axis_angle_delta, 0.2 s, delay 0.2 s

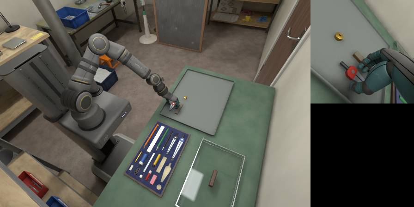R 367 335 18, 0 1 -100, 100 1 0, 34, tips 13 16 104, 18 63 105, 3 63 105. Base. Camera 633 -188 799, -37 49 -79, 87 49 -11

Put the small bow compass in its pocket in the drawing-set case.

position: 0.0 0.0 -0.2; gripper: 2.7; thumb: 0.0 0.5 0.0; index: 0.0 -0.4 0.0; middle: 0.0 -0.5 0.0
